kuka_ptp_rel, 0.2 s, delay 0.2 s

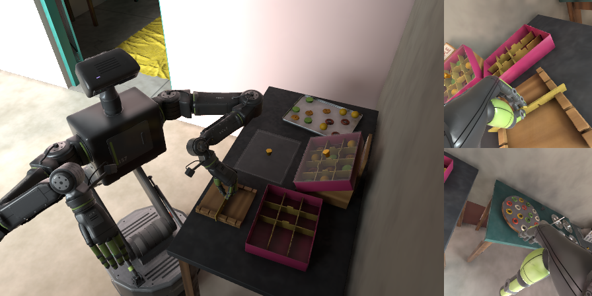R joints 99 63 -63 122 -99 98 -124, 424 -251 237, 0 0 -100, 100 0 0, 96, tips 15 -12 123, 21 106 124, 4 106 125, -13 107 122, -28 104 102. L joints 91 51 -98 140 47 -100 111, 395 192 47, 7 2 -100, -92 -39 -7, 0, tips 15 -39 124, 24 -53 126, 7 -53 125, -10 -40 64, -21 -39 57. Torso joints 322. Base. Camera 990 -346 1053, -54 48 -69, 67 74 -2

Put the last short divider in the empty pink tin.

R: PTP_REL {A1 -0.22, A2 0.20, A3 -0.20, A4 0.27, A5 -0.20, A6 -0.32, A7 0.11}
L: PTP_REL {A1 1.76, A2 0.26, A3 1.94, A4 0.20, A5 3.04, A6 -0.70, A7 -1.24}
L: SET_ring({ring_x 0.1, ring_y 0.1, ring_z -1.4})
L: SET_little({little_x -0.2, little_y -0.1, little_z -1.0})
SET_torso({t1 2.3})
